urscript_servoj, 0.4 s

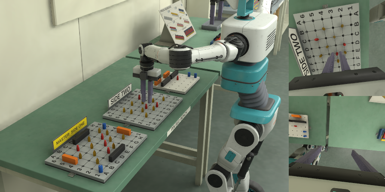R joints -17 109 43 102 114 -109 26, 359 -423 279, 0 0 -100, 0 -100 0, 128. L joints 108 71 -115 111 -88 80 -49, 410 360 46, 0 0 -100, -100 -5 0, 21. Torso joints 371. Base. Camera -422 1834 856, 45 -79 -42, -87 -50 -1
servoj([-0.3047, 1.9064, 0.7504, 1.7773, 1.9937, -1.8979, 0.4537]) # right
rq_move(0) # right
servoj([1.8780, 1.2368, -2.0111, 1.9321, -1.5290, 1.3934, -0.8469]) # left
rq_move(212) # left
set_torso([0.371])
set_base([0.000, 0.000, 0.0000])

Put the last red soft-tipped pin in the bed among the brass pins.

servoj([-0.3051, 1.9053, 0.7498, 1.7792, 1.9926, -1.8967, 0.4544]) # right
servoj([1.8844, 1.0269, -1.9772, 1.9875, -1.4762, 1.3816, -0.5982]) # left
